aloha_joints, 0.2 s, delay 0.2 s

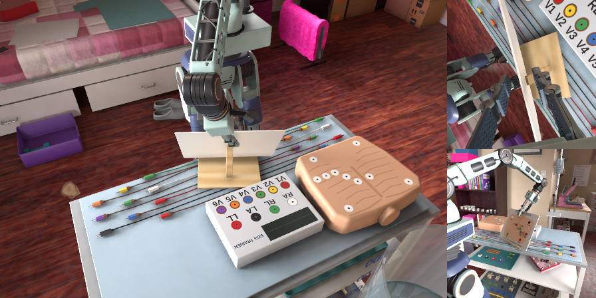R joints 26 60 -8 56 18 94 -98, 511 -205 221, -32 43 -84, 80 -35 -48, 40. Torso joints 417. Base. Camera 1157 -542 860, -65 31 -69, 43 90 0
[0.453, 1.051, -0.134, 0.985, 0.311, 1.649, -1.702, 0.29, 0.417, 0.000, 0.000, 0.000]

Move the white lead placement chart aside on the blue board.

[0.447, 1.045, -0.137, 0.997, 0.308, 1.638, -1.698, 0.00, 0.417, 0.000, 0.000, 0.000]
